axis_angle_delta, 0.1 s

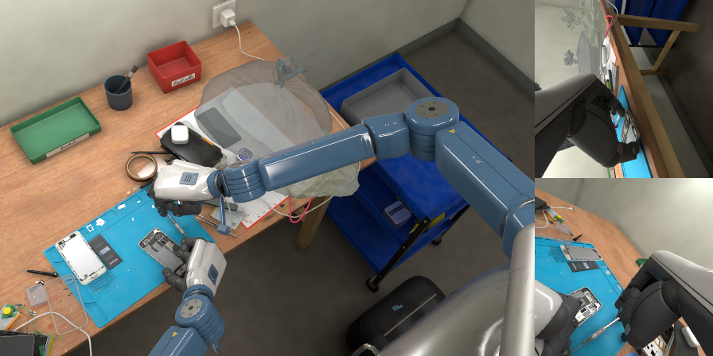R 757 99 69, 19 18 -97, 74 63 26, 0, tips 30 62 114, 25 66 176, 9 62 106, -14 57 94, -31 55 85. L 639 126 19, 73 19 -66, -26 96 -1, 38, tips 20 -24 176, 21 -105 178, 9 -62 94, -14 -59 84, -30 -58 76. Camera 178 408 1323, 35 -40 -85, -59 -79 13

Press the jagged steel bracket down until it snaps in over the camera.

right position: 0.0 0.3 -0.1; rotation: 0.65 -0.42 0.63 3.2; thumb: 0.0 0.0 0.0; index: 0.0 0.1 0.1; middle: 0.0 0.0 0.0; ring: 0.0 -0.1 0.1; little: 0.0 0.0 0.0
left position: 0.0 0.1 -0.2; rotation: -0.05 0.99 0.16 0.2; gripper: 2.4; thumb: 0.2 -0.6 -0.1; index: 0.1 0.6 -0.1; middle: 0.0 0.0 0.0; ring: -0.1 0.0 0.0; little: 0.1 0.0 0.0
